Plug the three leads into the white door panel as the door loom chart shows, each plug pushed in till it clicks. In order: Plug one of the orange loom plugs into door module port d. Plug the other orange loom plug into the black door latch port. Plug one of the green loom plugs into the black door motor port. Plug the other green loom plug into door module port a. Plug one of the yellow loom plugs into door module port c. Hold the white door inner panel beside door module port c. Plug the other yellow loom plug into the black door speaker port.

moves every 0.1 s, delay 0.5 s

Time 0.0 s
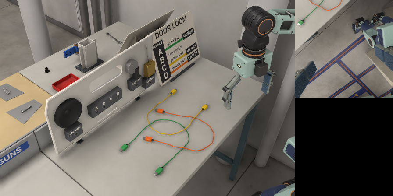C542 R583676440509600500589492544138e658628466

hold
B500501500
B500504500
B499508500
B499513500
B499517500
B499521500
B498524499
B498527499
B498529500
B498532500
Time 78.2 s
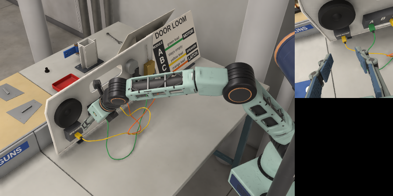C542 R451717455456582536564500577060e567643420

hold
hold
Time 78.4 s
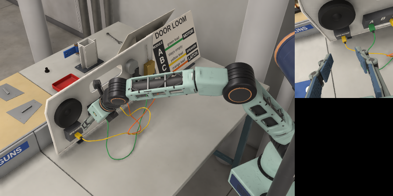C542 R451717455456582536564500577060e567643420

done
